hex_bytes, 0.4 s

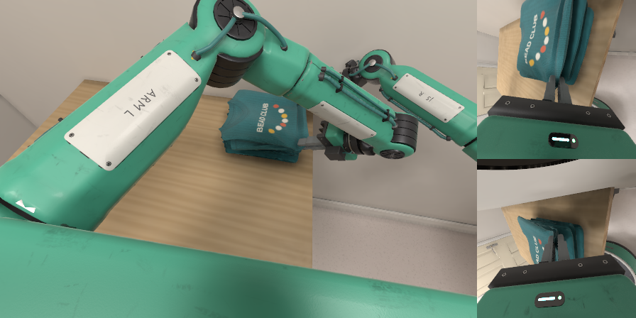R 201 470 537, -70 69 18, 69 72 -9, 7. L 178 470 372, -62 66 43, 69 72 -11, 7. Base. Camera 558, 0 82 57, 100 0 0

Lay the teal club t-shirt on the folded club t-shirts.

8017FC7F67F080D815C388007FF8007E68037F7C23800800800
